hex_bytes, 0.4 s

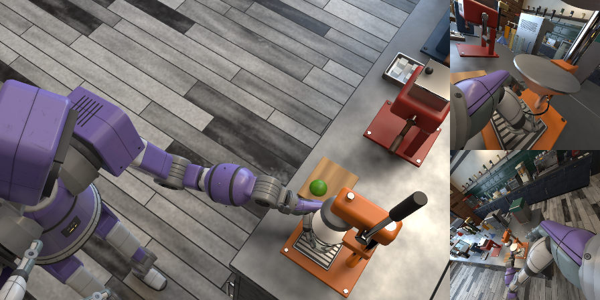R -220 632 136, 37 51 78, 80 25 -55, 96, tips 15 -12 123, 21 106 124, 4 106 125, -13 107 122. L 275 1220 364, 39 62 -68, -87 0 -50, 79, tips 16 -2 125, 20 -101 126, 4 -92 126, -12 -94 122. Camera 1294, 0 89 46, 100 0 0

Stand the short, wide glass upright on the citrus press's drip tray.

8008008008008008000008008008008008008008008008008008008007E67FF7E58008008001C47FE87B7FC8037EF7FF8017A58007FF7B2801
